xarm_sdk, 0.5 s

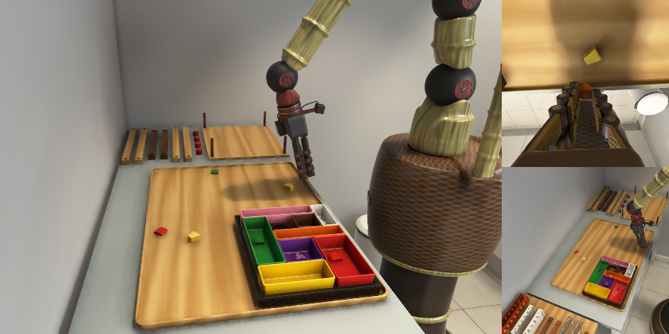R 416 120 935, -28 -10 -95, 33 -95 0, 19. Base. Camera 423 1163 1379, 13 -91 -39, -99 -15 3
arm.set_servo_cartesian([416.2, 120.2, 934.6, 180.0, 17.4, 19.0])
arm.set_gripper_position(119)
base.move(0.0, 0.0, 0.0)

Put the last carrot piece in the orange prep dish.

arm.set_servo_cartesian([393.7, 251.8, 967.0, 179.8, 8.9, 19.3])
arm.set_gripper_position(109)
base.move(-0.1, 0.0, 0.0)
